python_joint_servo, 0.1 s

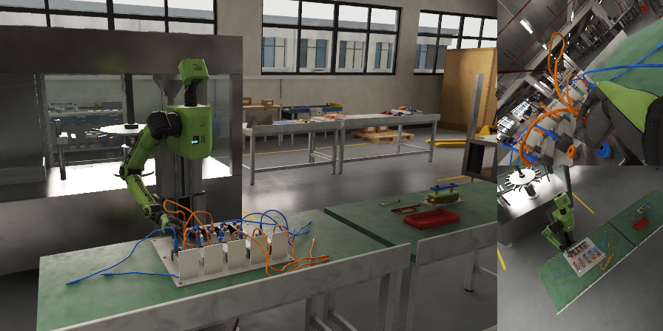R joints -46 13 113 14 95, 313 -164 948, 69 70 -18, 71 -70 -3, 0, tips 16 36 106, 19 55 108, 6 44 66, -10 42 58. Torso joints 821. Base. Camera 1785 -852 1629, -80 55 -24, 56 83 1
arm.servo_j([-0.796, 0.234, 1.965, 0.252, 1.651])
arm.gripper.move(0.000)
arm.move_thumb(0.016, 0.036, 0.106)
arm.move_index(0.019, 0.055, 0.108)
arm.move_middle(0.006, 0.044, 0.066)
arm.move_ring(-0.010, 0.042, 0.058)
torso.move(0.821)
base.move(0.000, 0.000, 0.000)

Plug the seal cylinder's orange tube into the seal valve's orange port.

arm.servo_j([-0.797, 0.235, 1.968, 0.245, 1.650])
arm.gripper.move(0.012)
arm.move_thumb(0.017, 0.027, 0.106)
arm.move_index(0.017, 0.067, 0.108)
arm.move_middle(0.006, 0.044, 0.071)
arm.move_ring(-0.010, 0.040, 0.065)
